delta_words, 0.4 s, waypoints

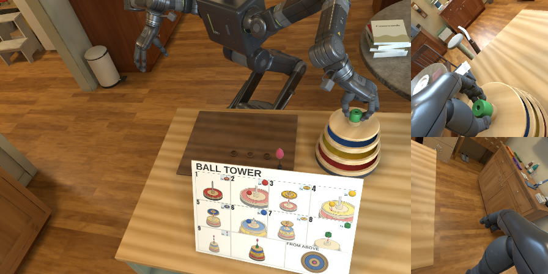R -326 624 1020, 0 100 0, -75 0 -66, 96, tips 15 -12 123, 21 106 124, 4 106 125, -13 107 122, -28 104 102. L 327 682 644, 0 100 0, -92 0 40, 26, tips 16 -25 124, 24 -66 125, 6 -67 125, -9 -41 57, -21 -41 52. Base. Camera 885, -14 73 67, 98 19 0

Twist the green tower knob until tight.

R right 1 tipaway 0 L right 1 away 1 cw 35 close 16t498477493i498510497m500511496r499497499l500500500 B500500500
